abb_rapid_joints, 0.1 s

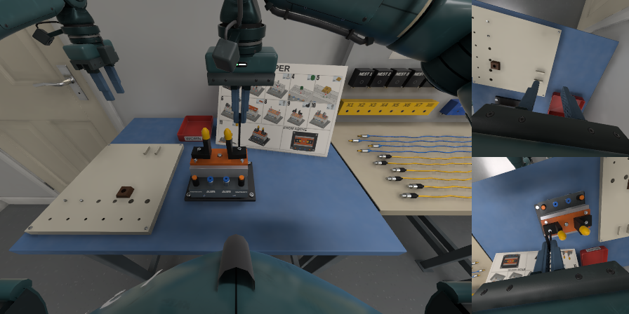R joints 114 15 -83 89 -70 102 -102, 418 -8 1080, 7 0 -100, 1 100 0, 4. L joints 117 34 -110 45 109 -103 -80, 581 360 1068, 0 0 -100, 100 1 0, 43. Torso joints 312. Base. Head 0 43. Camera 112 0 1245, 73 0 -68, 0 -100 0
T_ROB_R: MoveAbsJ [114.1,14.9,-83.2,89.2,-70.2,101.8,-101.8], vmax, fine, tool0;
T_ROB_R: g_MoveTo 4.2;
T_ROB_L: MoveAbsJ [117.3,34.2,-110.1,45.5,108.6,-102.7,-80.3], vmax, fine, tool0;
T_ROB_L: g_MoveTo 43.4;
Set_torso [312.1];
Set_base [0.0,0.0,0.0];
Set_head [0.1,43.0];

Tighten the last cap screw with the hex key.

T_ROB_R: MoveAbsJ [112.3,15.7,-80.9,89.9,-71.4,102.5,-117.4], vmax, fine, tool0;
T_ROB_R: g_MoveTo 0.0;
T_ROB_L: MoveAbsJ [117.3,34.2,-110.1,45.5,108.6,-102.6,-80.3], vmax, fine, tool0;
Set_base [-0.1,0.0,0.0];
